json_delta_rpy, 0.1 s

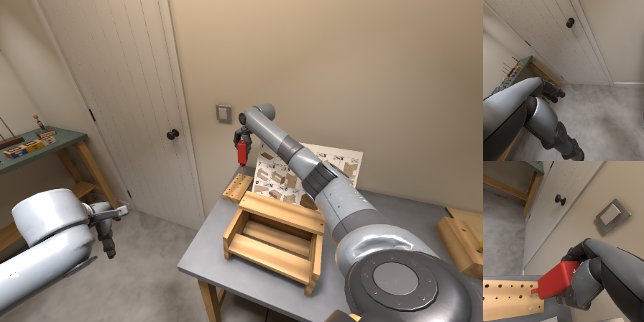R 744 -442 220, 0 0 -100, 100 8 0, 35, tips 7 20 122, 26 71 124, 6 71 124, -14 43 56. L 558 88 215, 0 1 -100, -100 6 0, 96, tips 16 11 122, 29 -104 124, 6 -104 124, -18 -105 121. Base. Head -32 34. Camera 125 -47 648, 70 -44 -56, -53 -85 0

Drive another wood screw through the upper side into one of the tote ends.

{"right": {"position": {"x": -0.2, "y": -0.3, "z": 2.0}, "grip": 0.21}}
